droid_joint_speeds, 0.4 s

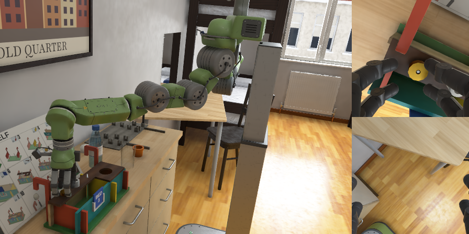R joints 91 -6 95 18 56 -110 83, 160 -721 226, 34 -28 -90, -71 -71 -5, 126, tips 18 -74 147, 18 74 147, -18 74 147, -18 -74 147. L joints 52 42 38 11 37 -111 96, 442 662 127, 1 -1 -100, 38 -93 1, 31, tips 19 24 147, 18 -23 146, -18 -23 147, -18 26 147. Torso joints 749. Base. Camera -92 1392 686, 24 -92 -32, -96 -28 9

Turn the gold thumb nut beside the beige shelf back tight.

[0.00, -0.01, 0.00, -0.02, -0.01, 0.02, -0.02, 0.00, 0.000, 0.000, 0.000, 0.000, 0.000, 0.000, 0.000, 0.000, 0.000, 0.000, 0.000, 0.000, 0.00, -0.30, 0.21, 0.22, 0.07, -0.18, 0.01, 0.74, 0.000, 0.000, 0.000, 0.000, 0.000, 0.000, 0.000, 0.000, 0.000, 0.000, -0.012, -0.002, 0.005, 0.000, 0.000, 0.000]
